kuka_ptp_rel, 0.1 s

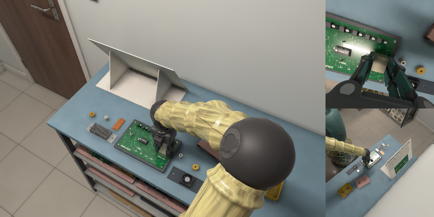R joints 147 21 22 118 -44 -45 60, 645 -172 49, -1 -1 -100, -30 -95 1, 33. Torso joints 523. Base. Camera 129 -306 997, 59 15 -79, 22 -98 -3

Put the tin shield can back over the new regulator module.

PTP_REL {A1 0.00, A2 0.07, A3 -0.04, A4 0.00, A5 -0.02, A6 0.02, A7 -0.07}
GRIP(48.8)
